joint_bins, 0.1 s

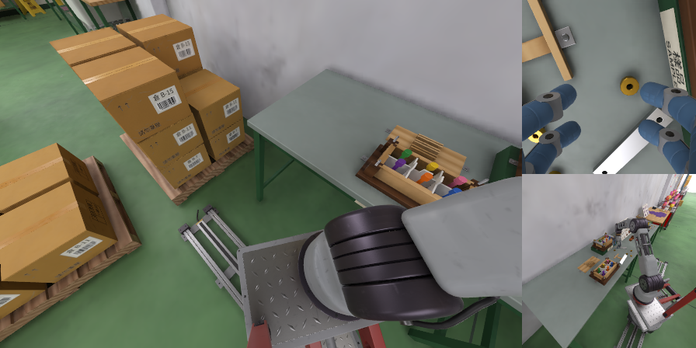R joints 96 45 76 0 60 -23, 226 -667 105, 0 1 -100, 29 -96 -1, 53, tips 19 -35 147, 18 35 147, -18 35 146, -18 -35 146. Torso joints 381. Base. Camera 292 175 519, 54 -12 -83, -21 -98 0

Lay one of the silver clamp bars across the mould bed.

132 141 107 128 136 153 108 128 128 128 128 128 128 128 128 128 128 128 128 128 128 128 128
